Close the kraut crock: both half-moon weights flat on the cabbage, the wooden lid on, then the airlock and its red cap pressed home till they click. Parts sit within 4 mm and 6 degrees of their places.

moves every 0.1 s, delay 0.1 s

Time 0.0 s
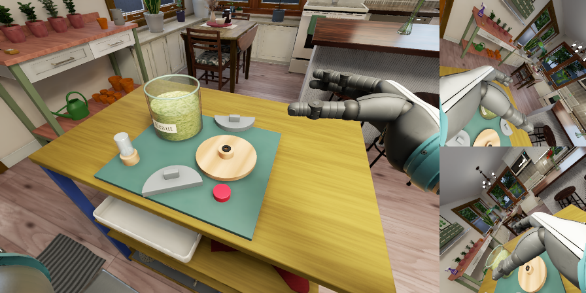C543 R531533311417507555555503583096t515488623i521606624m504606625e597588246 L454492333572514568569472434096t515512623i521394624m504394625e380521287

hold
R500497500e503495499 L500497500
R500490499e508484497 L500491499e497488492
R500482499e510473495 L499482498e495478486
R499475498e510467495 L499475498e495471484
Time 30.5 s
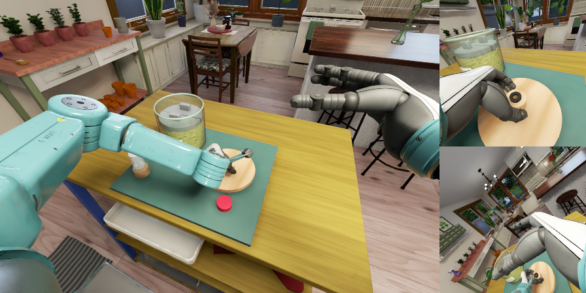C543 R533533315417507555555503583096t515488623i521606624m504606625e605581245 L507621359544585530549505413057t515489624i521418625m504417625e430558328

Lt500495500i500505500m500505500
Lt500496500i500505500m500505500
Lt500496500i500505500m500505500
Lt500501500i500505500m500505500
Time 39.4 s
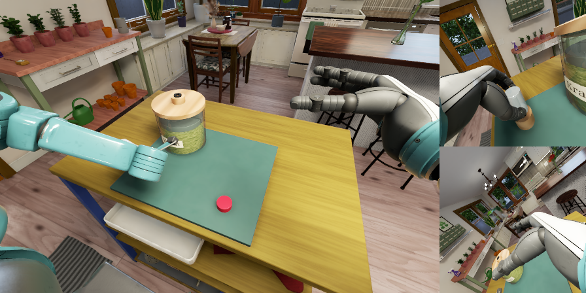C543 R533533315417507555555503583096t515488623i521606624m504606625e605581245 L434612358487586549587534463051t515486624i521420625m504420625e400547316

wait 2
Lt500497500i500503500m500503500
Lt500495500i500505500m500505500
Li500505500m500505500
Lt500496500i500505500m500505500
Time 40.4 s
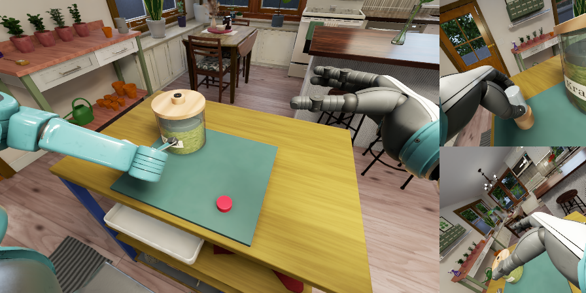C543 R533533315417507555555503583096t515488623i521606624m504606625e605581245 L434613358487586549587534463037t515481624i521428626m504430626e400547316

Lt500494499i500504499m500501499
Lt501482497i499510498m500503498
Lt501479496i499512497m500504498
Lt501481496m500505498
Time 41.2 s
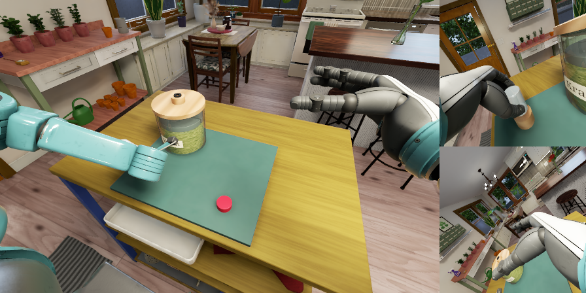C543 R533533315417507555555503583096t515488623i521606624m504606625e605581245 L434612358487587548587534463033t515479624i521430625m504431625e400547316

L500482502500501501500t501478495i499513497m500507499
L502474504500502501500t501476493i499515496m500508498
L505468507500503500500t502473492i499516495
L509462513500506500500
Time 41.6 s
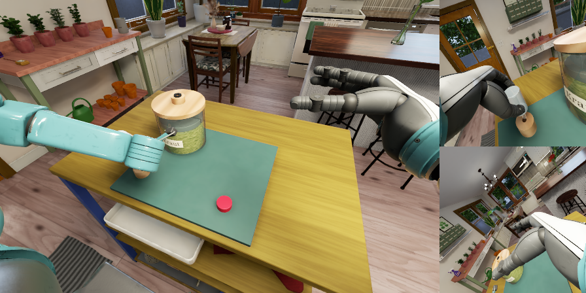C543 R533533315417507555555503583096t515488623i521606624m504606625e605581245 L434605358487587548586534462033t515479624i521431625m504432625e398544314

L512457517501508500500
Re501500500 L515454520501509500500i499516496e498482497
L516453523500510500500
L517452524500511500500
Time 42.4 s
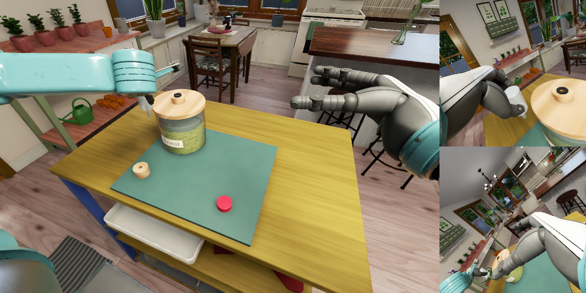C543 R533533315417507555555503583096t515488623i521606624m504606625e605581245 L448566377501586550572534440032t515478624i521431625m504432625e397532312

L524474533500510500500
L526486536501510500500e520489512
L526497536501509500500e520492512
L522504531501508500500
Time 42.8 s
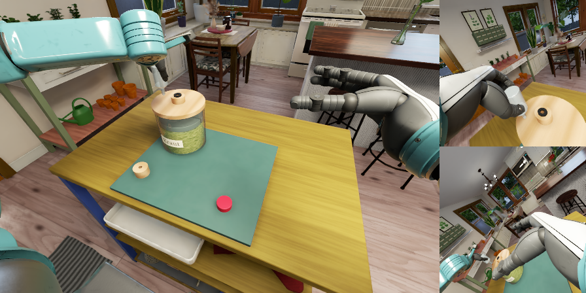C543 R533533315417507555555503583096t515488623i521606624m504606625e605581245 L457556389508587549564534431032t515478624i521431625m504432625e403527316

L516507524500506500500
L510508514
L505507507
L502505502501501500500
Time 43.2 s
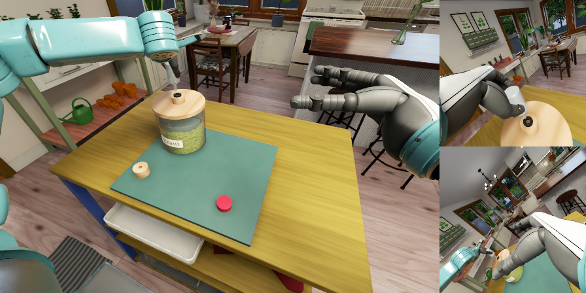C543 R533533315417507555555503583096t515488623i521606624m504606625e605581245 L465559399512587548558534426032t515478624i521431625m504432625e410526320

hold
hold
hold
L500501500499500499500
L500502501497500499500
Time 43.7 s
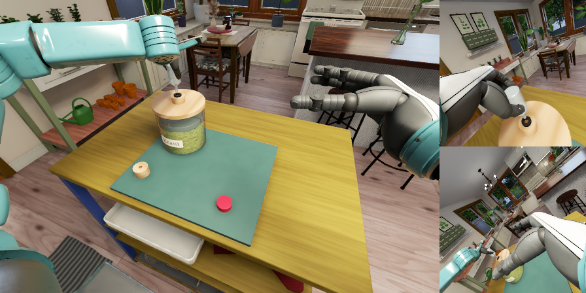C543 R533533315417507555555503583096t515488623i521606624m504606625e605581245 L465559399512586549557534425032t515478624i521431625m504432625e410526320

L500503501496500499500
L501505500497500499500
L501506500498500499500
L500507500
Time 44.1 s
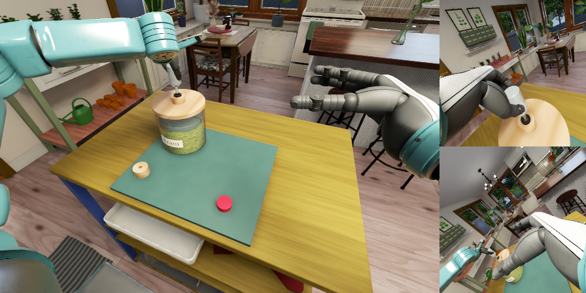C543 R533533315417507555555503583096t515488623i521606624m504606625e605581245 L465561399513588545558530424032t515478624i521431625m504432625e410527320

L500508500
L500508500
L500506500
L500505500
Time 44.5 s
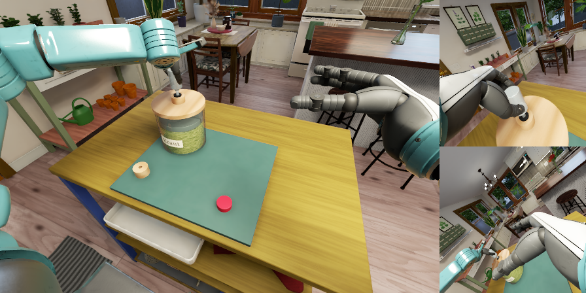C543 R533533315417507555555503583096t515488623i521606624m504606625e605581245 L465564399514589544558529424032t515478624i521431625m504432625e410528321

hold
hold
hold
L500502500t502472492i500517495m500509497
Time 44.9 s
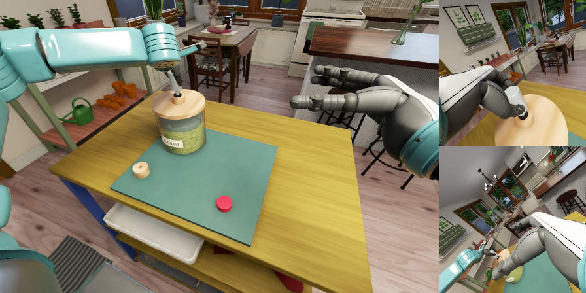C543 R533533315417507555555503583096t515488623i521606624m504606625e605581245 L465565400514588545558529424032t515478624i521431625m504432625e410528321

L499505500i500518495
L499508500t503472491
L500511500
L500513500
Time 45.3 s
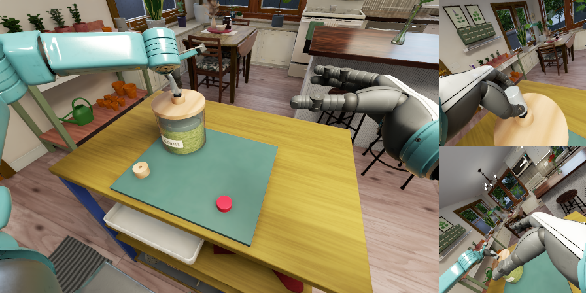C543 R533533315417507555555503583096t515488623i521606624m504606625e605581245 L465568400514589544558529424032t515478624i522431625m504432625e410529321

L500515499t502475492i498516495m501508497
L500519500t502473492i498518495m501509497
L499523501i498519494
L499524501
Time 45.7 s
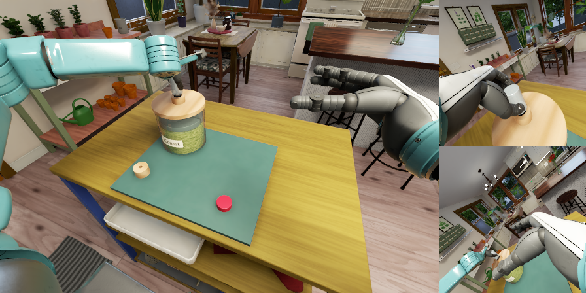C542 R533533315417507555555503583096t515488623i521606624m504606625e605581246 L465569400514587547558531424032t516476624i522429625m504430625e410530322

L499525502
hold
hold
hold
L498513503t500488497i499511498m500506499
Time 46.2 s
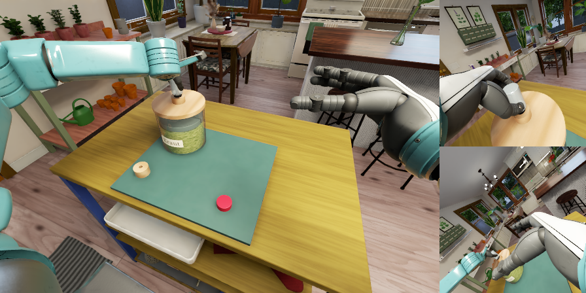C542 R533533315417507555555503583096t515488623i521606624m504606625e605581246 L466570400515587547558531424031t517474623i522428625m504429625e410531322

L498504503t500501500i500501500m500501500
L499501503i500499500m500499500
L499500502t500501500i500498500m500498500
L499499501t500501500i500498500m500498500
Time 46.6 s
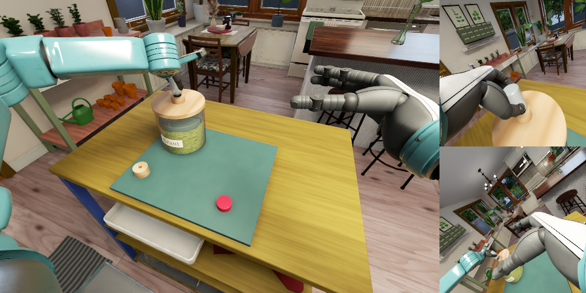C543 R533533315417507555555503583096t515488623i521606624m504606625e605581245 L465569399514589544557529423035t517477623i523427625m504428625e410530321

L499497501t500502500i500497500m500497500
L500493501t499509501i499492500m500492500
L500488500t498517501i499487500m500487500
L502481497i499490500e501489498
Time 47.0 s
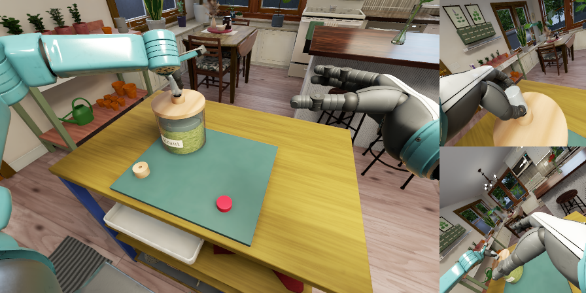C543 R533533315417507555555503583096t515488623i521606624m504606625e605581245 L465567399514589544558529424047t516483624i522420626m504421625e410530321

L503475493t499508500
L508473486499500499500t500501500
L512476478499500498500
L517486469498501498500
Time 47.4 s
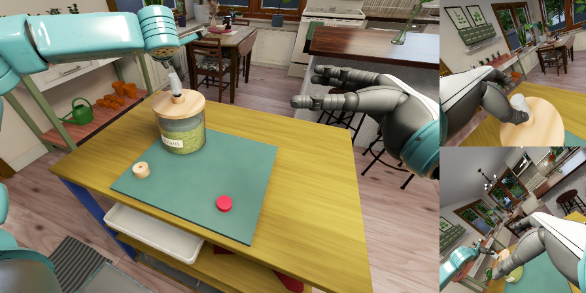C543 R533533315417507555555503583096t515488623i521606624m504606625e605581245 L467557395515589544558528424066t515494624i522413625m504413625e410525320

L519498462498501497500
L521511459498501497500
L521520460498500496500
L520529462497500496500
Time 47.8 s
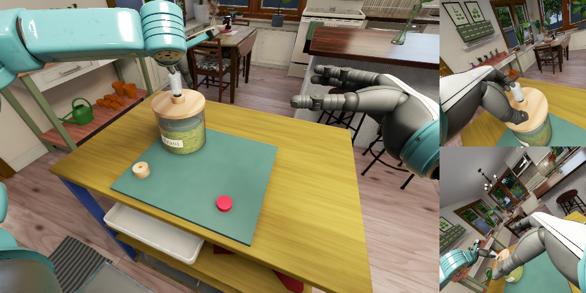C543 R533533315417507555555503583096t515488623i521606624m504606625e605581245 L474556382518589542558525422066t515493624i522413625m504413625e410523320

L519535463497501496500
L519538464497501497500
L518538465497501497500e516507509
L518539465497501496500
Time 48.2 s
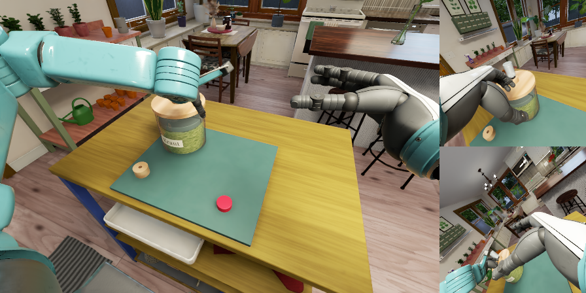C543 R533533315417507555555503583096t515488623i521606624m504606625e605581245 L483570366523589539559519421066t515493624i522413625m504413625e414527322

L518538464498501496500
L519538464498500496500
L519538465497500496500e530514512
L519539465497501496500e536509510
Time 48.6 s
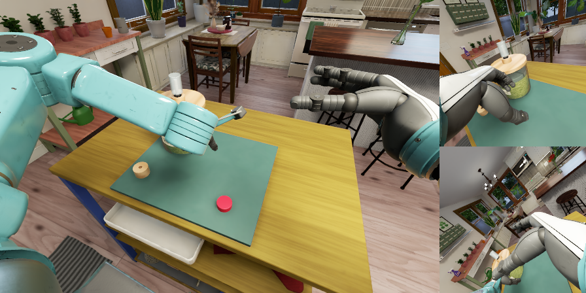C543 R533533315417507555555503583096t515488623i521606624m504606625e605581245 L491588349529589536559513420066t515493624i522413625m504413625e423532327

L518538465498501497500e541506509
L517538466498500497500e541513508
L516536469498500497500e540517505
L513532474498500497500e536514502
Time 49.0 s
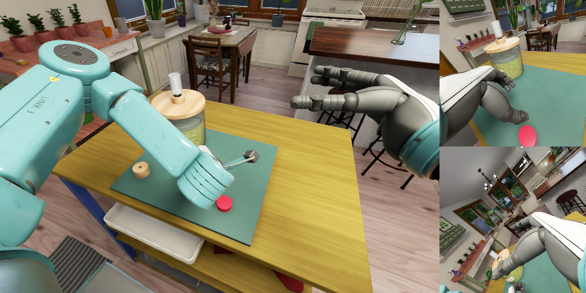C543 R533533315417507555555503583096t515488623i521606624m504606625e605581245 L499604334534588533559508420066t515493624i522413625m504413625e439536331

L510526480498500498500e528513500
L507518487e517511500
L504511493499501499500
L501505497
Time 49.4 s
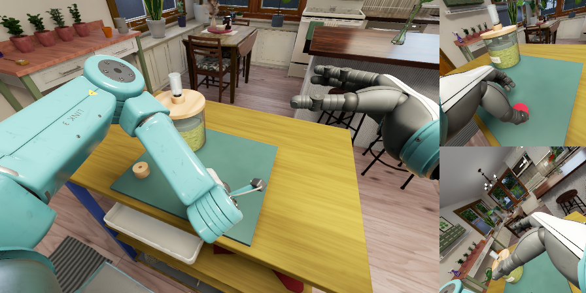C543 R533533315417507555555503583096t515488623i521606624m504606625e605581245 L503613327536588532559505420066t515493624i522413625m504413625e452543331

hold
L500500500
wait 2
L500504501t500496500i500505500m500504500
L500509500t500492500i499504500m500502500
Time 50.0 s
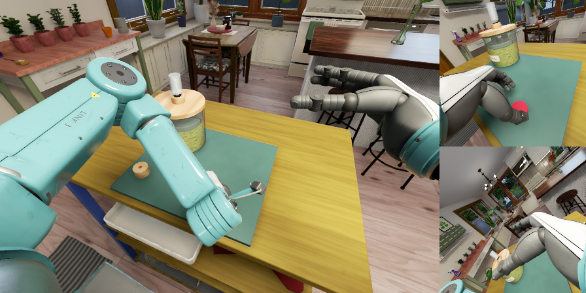C543 R533533315417507555555503583096t515488623i521606624m504606625e605581245 L503615326537588531558504419066t515493624i522413625m504413625e452544331

L500516500t500497500i500501500m500502500
L500521500t500496500i500503500m500502500
L500521500t500501500i500501500
L499519500
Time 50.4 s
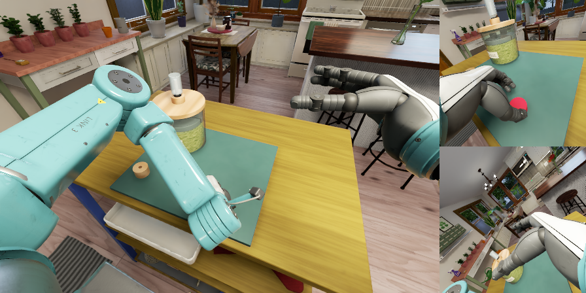C543 R533533315417507555555503583096t515488623i521606624m504606625e605581245 L503620326537588531559504419057t515488624i521416625m504416625e453547331

L500514500
L500509499
L500504500
hold
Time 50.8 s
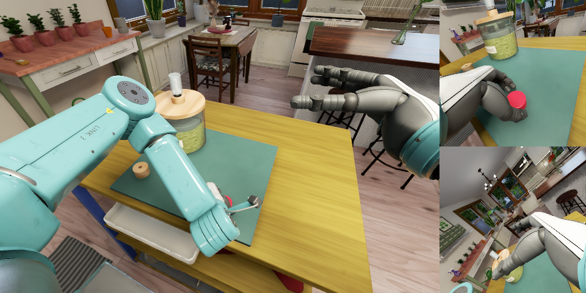C543 R533533315417507555555503583096t515488623i521606624m504606625e605581245 L503626326537588531558504419057t515489624i521418625m504417625e454552330

L500501500
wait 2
Lt500495500i500505500m500505500
hold
Li500505500
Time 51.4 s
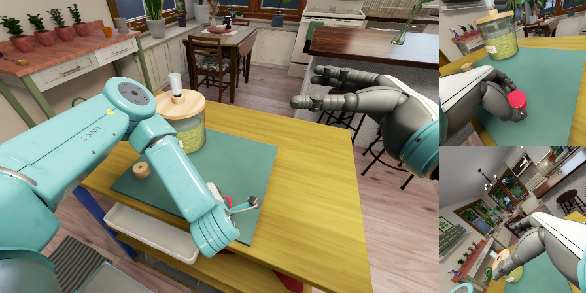C543 R533533315417507555555503583096t515488623i521606624m504606625e605581245 L503627326537588531559505419053t515487624i521420626m504418625e455552330

Lt500496500i500505500m500505500
Lt500496500i500505500m500505500
Lt500496500i500505500m500505500
Lt500501500i500501500m500505500
Lm500505500
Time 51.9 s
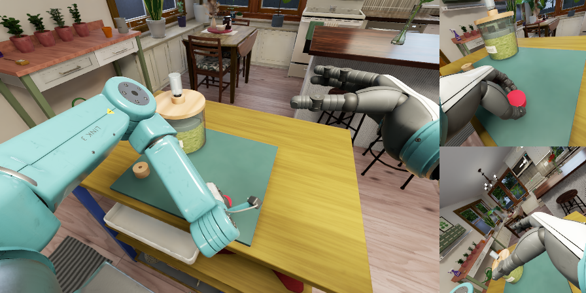C543 R533533315417507555555503583096t515488623i521606624m504606625e605581245 L503627326536588532559505419045t515483624i521425626m504421625e455552330

Lm500505500
Lm500506500
hold
Lm499506500
Lm499506499
Lm499507499
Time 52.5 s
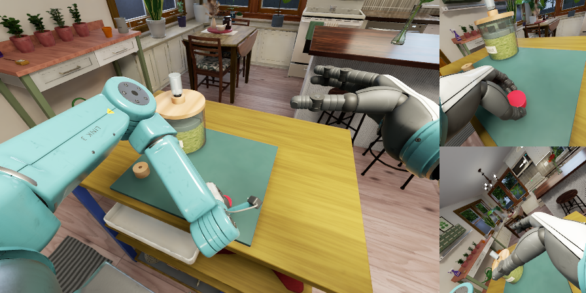C543 R533533315417507555555503583096t515488623i521606624m504606625e605581245 L503627326536588532559505419045t515484624i521426626m505424626e455552330

Lm500507499
hold
Lm500506500
Lt500495499i500504499m500502499
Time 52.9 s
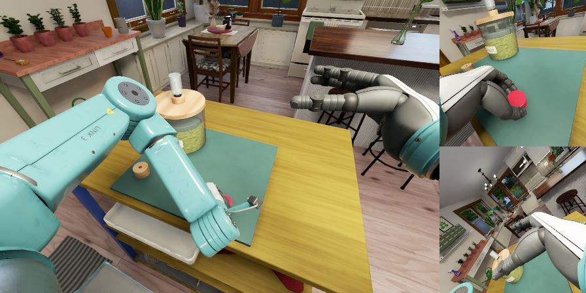C543 R533533315417507555555503583096t515488623i521606624m504606625e605581245 L503627326536588532559505419043t515484624i521426626m504427626e455552330

Lt500489499i500507499m500504499
Lt501486498i500509498m500505498
L501499500m500506498
L500496500t501487498i499509498m500507498
L498488504t501489499i499507499m500506499
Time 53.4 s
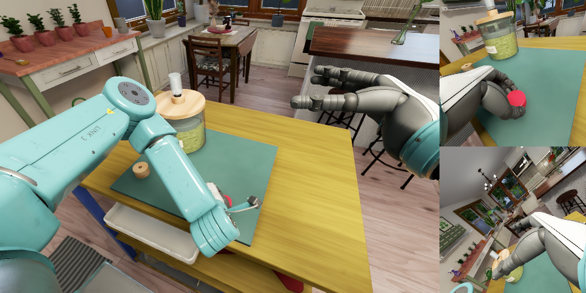C543 R533533315417507555555503583096t515488623i521606624m504606625e605581245 L503627326536588531558505419040t515482624i522428625m504427625e455552330

L495480508t500491499i499506499m500505499
L492472515i500506499m500504499
L489466522500499500500
L486461527
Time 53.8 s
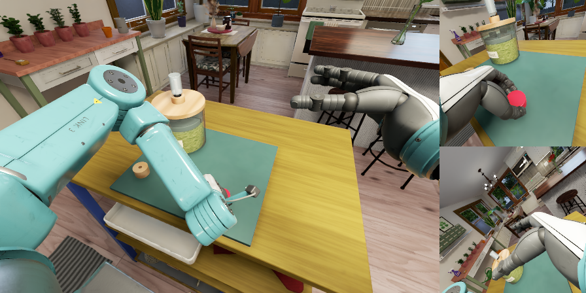C543 R533533315417507555555503583096t515488623i521606624m504606625e605581245 L501619330537588531558504419040t515483624i521428625m504428625e449545331

L484459530
L483458533
L482458533
L482458533
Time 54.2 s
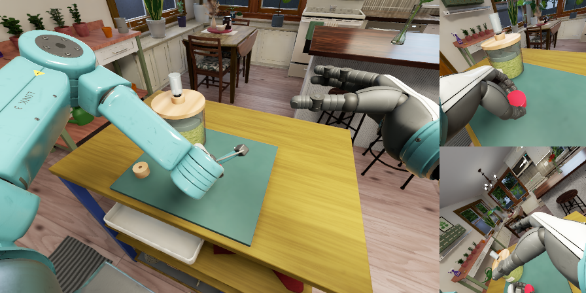C543 R533533315417507555555503583096t515488623i521606624m504606625e605581245 L496604340537588531559504419040t515483624i521428625m504428625e432531329

L482458534501499500500e464478483
L483458534
L483458533
L482458533
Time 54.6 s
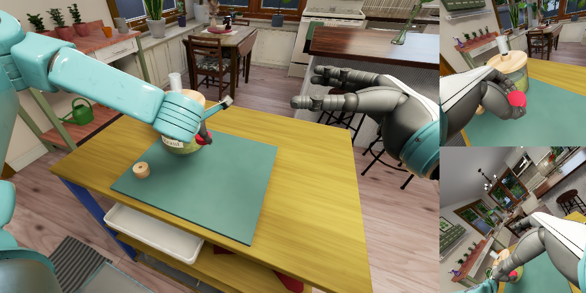C543 R533533315417507555555503583096t515488623i521606624m504606625e605581245 L487585356536588532560504420040t515483624i521428625m504428625e416523322

L482458534
L482459534500499500500
L482460534
L482464536
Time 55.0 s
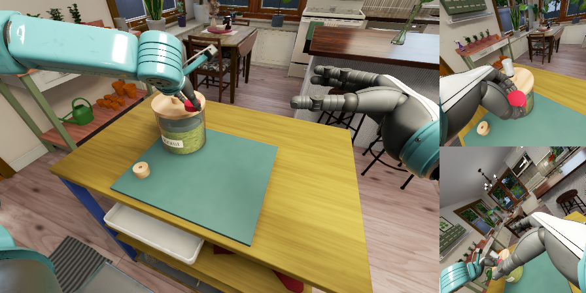C543 R533533315417507555555503583096t515488623i521606624m504606625e605581245 L480567370536588532560504420040t515483624i521428625m504428625e408520317

L479471538e497493495
L478480540e499497498
L479490540e501501501
L481499536t501488498i500507499
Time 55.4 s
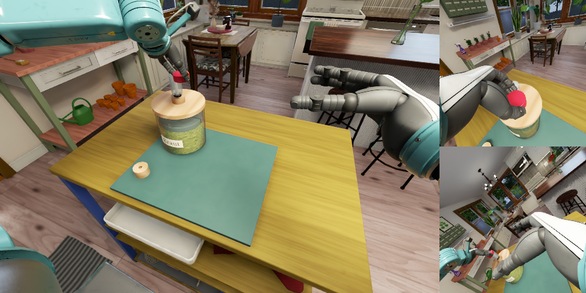C543 R533533315417507555555503583096t515488623i521606624m504606625e605581245 L473555384536588532560504420040t515483624i521428625m504428625e406517315

L484504530501499501500t501486498i500508499m500505499
L489507520
L494507511t500488498i499507499
L498505505t500491499i499506499m500504499
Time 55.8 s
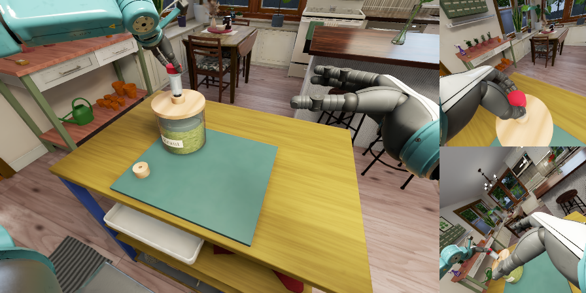C543 R533533315417507555555503583096t515488623i521606624m504606625e605581245 L465555398535588532561504421040t515482624i522428625m504428626e407519316

hold
hold
hold
hold
L500501499
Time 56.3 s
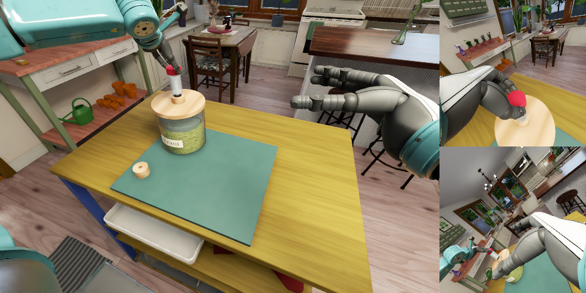C543 R533533315417507555555503583096t515488623i521606624m504606625e605581245 L464557400535588533561505421040t515483625i521428625m504428626e407520316

L500503499499500501500
L500505500
L501505500
L500505500
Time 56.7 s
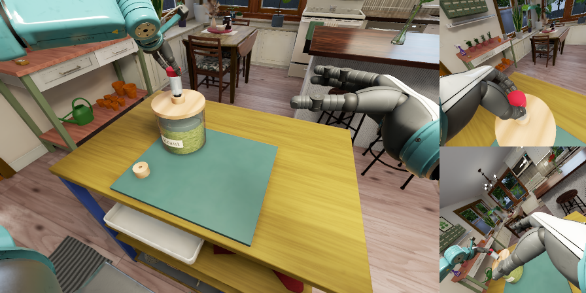C543 R533533315417507555555503583096t515488623i521606624m504606625e605581245 L464558400534588532561505421040t515483625i521428625m504428626e407520317

L500506500
L500507500
L500506500
L500504500
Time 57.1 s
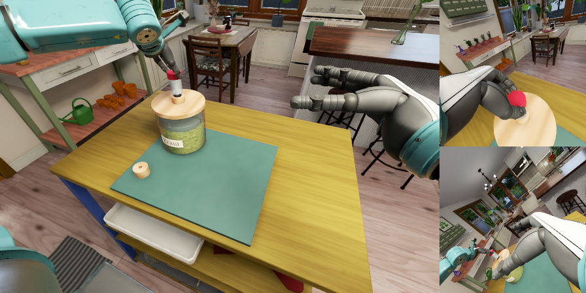C543 R533533315417507555555503583096t515488623i521606624m504606625e605581245 L465561400534588532561505421040t515483625i521428625m504428626e407521317

hold
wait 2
L500502500t500485497i500509498m500506498
L500505500t501479496i500513497m500507498
L500509500t501479495
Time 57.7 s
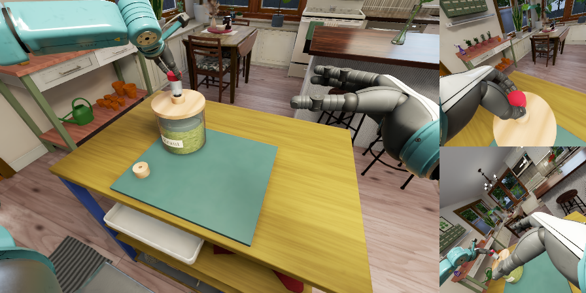C543 R533533315417507555555503583096t515488623i521606624m504606625e605581245 L465561400534588532561505421040t515482624i521428625m504428625e407521317

L500514500t501476495i499514497m501508498
L500518500t501474494i499516496m501509498
L500522500t501472492i499519495m500511497
L500523501
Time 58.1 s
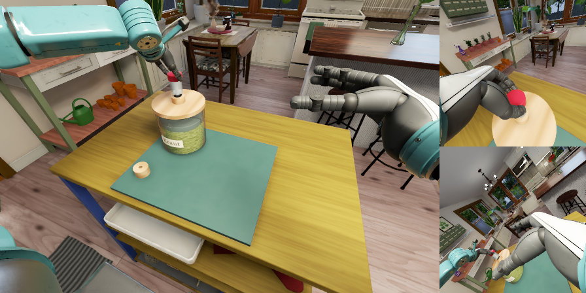C542 R533533315417507555555503583096t515488623i521606624m504606625e605581246 L465563400535587533561506421038t517481624i522428625m505428625e407522318

L500523501m500511497
hold
hold
hold
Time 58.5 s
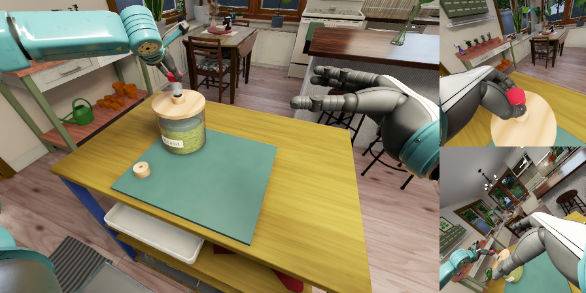C542 R533533315417507555555503583096t515488623i521606624m504606625e605581246 L465564400535587534561506421037t519480624i523428625m504428625e406523318

hold
hold
L499504500t500488497i499508498m500503499
L499502500t500501500i500501500m500501500
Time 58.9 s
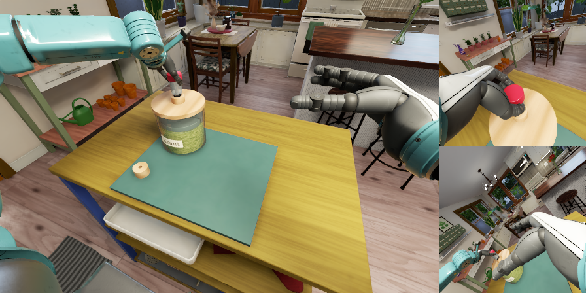C543 R533533315417507555555503583096t515488623i521606624m504606625e605581245 L465567400535588533561506421031t518477623i522431625m504431624e407524318

L499501500i500499500m500499500
L499500500t500501500i500499500m500498500
L499498500t500501500i500498500m500498500
L500497500t500502500i500498500m500497500
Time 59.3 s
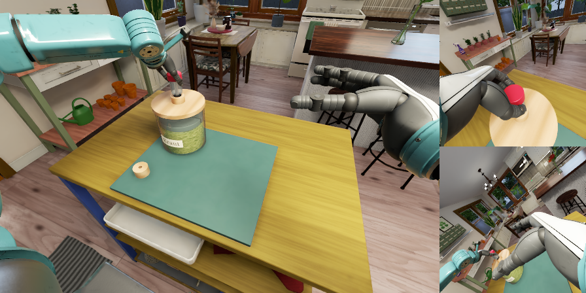C543 R533533315417507555555503583096t515488623i521606624m504606625e605581245 L465567400534588532561505421036t519480623i522429625m504430624e407523318

L500494500t498508500i500490500m500491501
L500491500t497512500i499489500m500489501
L500486500500500501500t497509501m500491501
L501481500499500502500t498503501
